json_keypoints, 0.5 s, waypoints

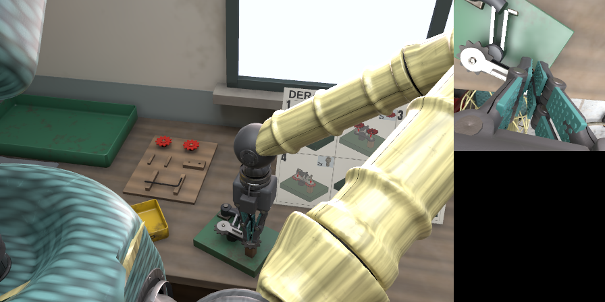R 551 -193 95, -1 0 -100, -23 -97 1, 6. Camera -182 -251 897, 77 12 -62, 15 -99 -1
{"arm": {"points": [552.2, -192.6, 215.3, 554.0, -180.2, 95.3, 548.0, -206.0, 95.4]}}

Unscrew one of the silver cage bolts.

{"arm": {"points": [552.3, -189.4, 214.1, 551.1, -179.1, 94.1, 552.5, -199.1, 94.1]}}
